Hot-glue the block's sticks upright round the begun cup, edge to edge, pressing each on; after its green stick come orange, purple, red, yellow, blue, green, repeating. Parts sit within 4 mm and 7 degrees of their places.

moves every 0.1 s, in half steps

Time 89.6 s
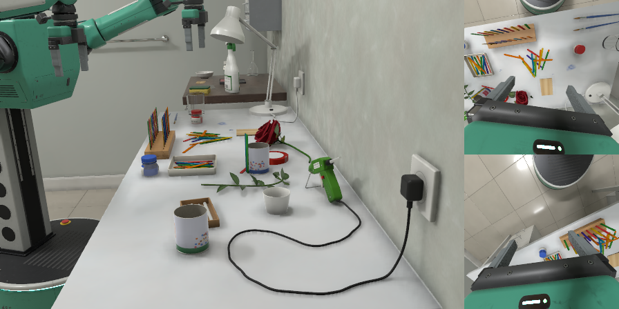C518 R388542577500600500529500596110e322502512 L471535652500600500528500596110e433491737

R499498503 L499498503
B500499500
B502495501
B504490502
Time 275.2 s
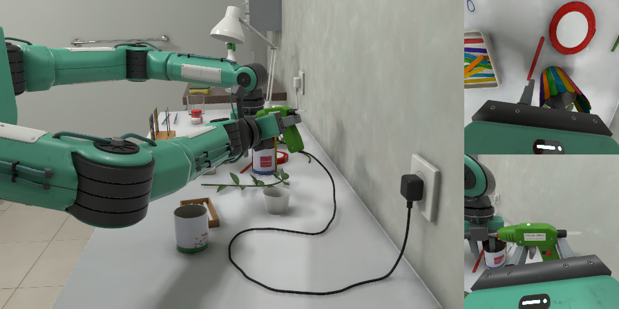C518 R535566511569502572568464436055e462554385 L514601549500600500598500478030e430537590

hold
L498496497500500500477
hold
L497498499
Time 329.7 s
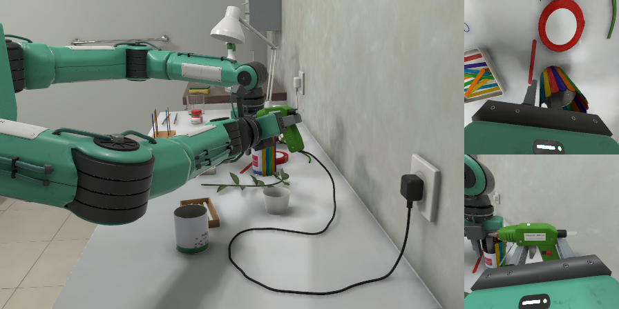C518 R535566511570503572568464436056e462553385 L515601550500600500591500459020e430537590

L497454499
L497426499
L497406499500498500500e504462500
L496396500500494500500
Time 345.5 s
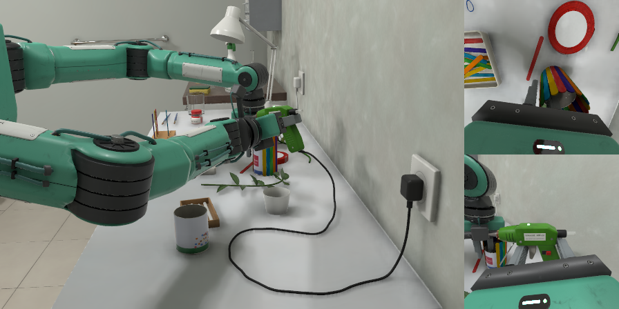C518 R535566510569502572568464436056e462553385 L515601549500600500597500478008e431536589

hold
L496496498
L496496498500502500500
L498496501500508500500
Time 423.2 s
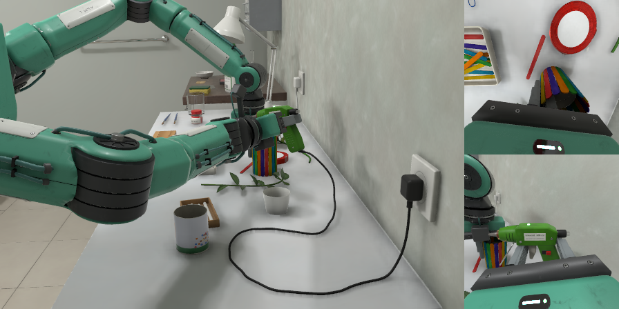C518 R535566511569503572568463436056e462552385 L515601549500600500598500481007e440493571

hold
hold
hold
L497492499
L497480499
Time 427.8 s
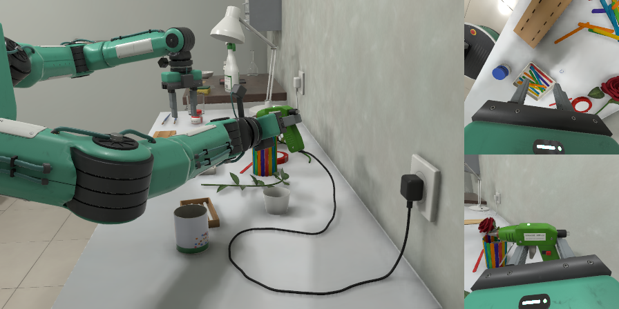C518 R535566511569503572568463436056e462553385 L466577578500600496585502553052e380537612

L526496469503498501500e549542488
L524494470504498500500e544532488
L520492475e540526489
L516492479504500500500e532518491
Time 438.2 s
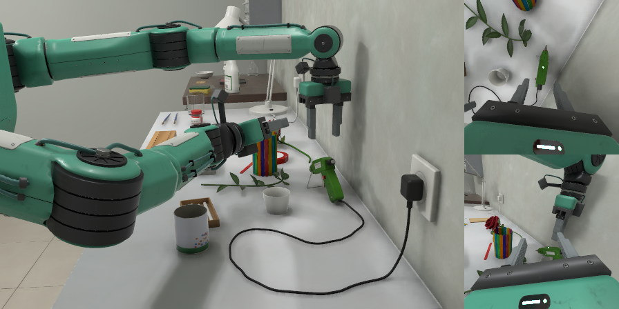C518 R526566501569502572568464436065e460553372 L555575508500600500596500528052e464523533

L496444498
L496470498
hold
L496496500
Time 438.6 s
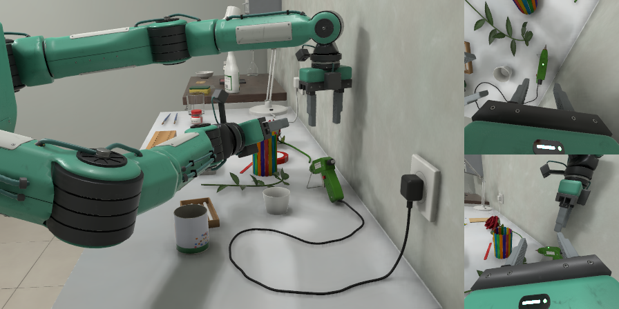C518 R526566501569502572568464436065e460553372 L555569508500600500596500528052e464519532

hold
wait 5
L495498499
hold
L496498500
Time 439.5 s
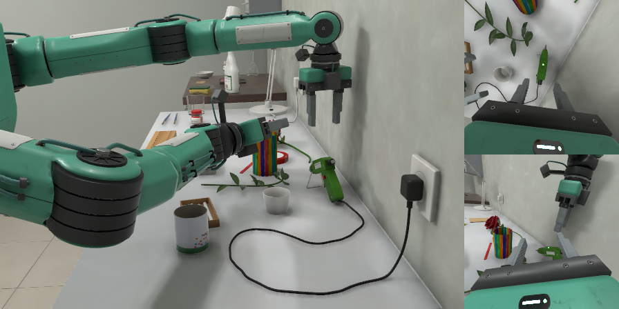C518 R526566501569502572568464436065e460553372 L555569508500600500596500528052e464519532

hold
hold
hold
hold
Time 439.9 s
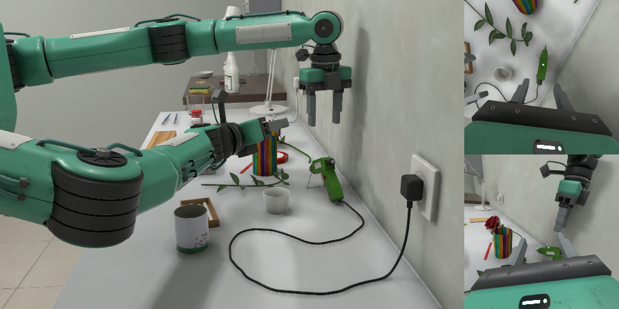C518 R526566501569502572568464436065e460553372 L555569508500600500596500528052e464519532

hold
hold
hold
hold
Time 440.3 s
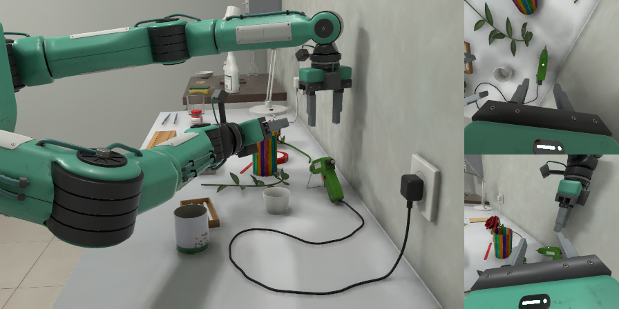C518 R526566501569502572568464436065e460553372 L555569508500600500596500528052e464519532

done
